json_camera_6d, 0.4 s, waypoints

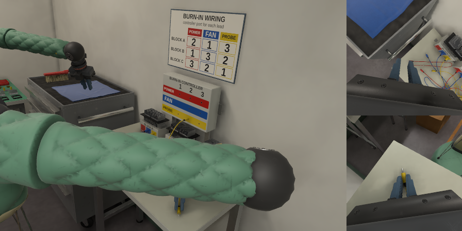R 22 335 908, -7 97 -21, -100 -7 0, 10. L -440 -147 1271, 3 68 73, 97 14 -18, 20. Base. Camera 1476, 6 -92 -39
{"right": {"position": [0.022, 0.335, 0.908], "rotation": [0.013, -0.212, -0.977, -0.997, -0.074, 0.003], "gripper": 0.010}, "left": {"position": [-0.440, -0.147, 1.271], "rotation": [0.227, -0.719, 0.657, 0.973, 0.144, -0.179], "gripper": 0.020}, "base": [0.000, 0.000, 0.000]}

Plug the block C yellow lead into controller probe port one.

{"right": {"position": [0.013, 0.274, 0.910], "rotation": [0.174, -0.200, -0.964, -0.984, 0.008, -0.179], "gripper": 0.000}, "left": {"position": [-0.439, -0.147, 1.270], "rotation": [0.227, -0.719, 0.657, 0.973, 0.144, -0.179], "gripper": 0.020}, "base": [0.000, 0.000, 0.000]}
